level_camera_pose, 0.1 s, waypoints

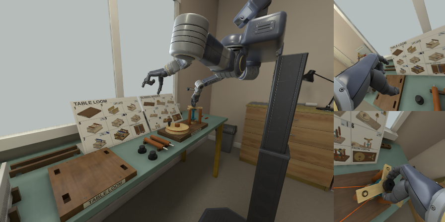R 275 212 1240, 0 100 -1, -6 1 100, 45, tips 15 17 125, 24 77 125, 7 77 126, -10 40 65, -21 40 59. L -93 26 720, -38 91 16, 91 40 -13, 57, tips 15 2 124, 15 -96 125, 6 -44 74, -10 -40 66, -22 -39 60. Base. Camera 438, 0 21 98, 100 0 0
R569553560500600499494501600045t500500500i500500500m500500500r500500500l500500500 L477507430462591516591540487057t500500500i500500500m500500500r500500500l500500500 B500500500

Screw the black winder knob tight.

R569553560500600500479500598046r500501500l500500501 L477506430462591517591540487057t500500501m500500499
